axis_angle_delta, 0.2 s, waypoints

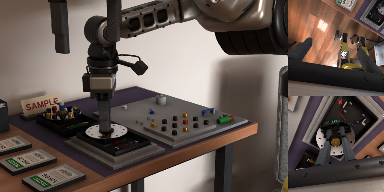R 460 48 904, 0 0 -100, -56 83 0, 28. L 298 271 1142, 0 0 -100, 0 -100 0, 110. Base. Camera -190 824 1266, 55 -79 -28, -82 -57 -1

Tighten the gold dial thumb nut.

right position: 0.0 0.0 0.0; gripper: 1.6
base: 0.0 0.0 0.0
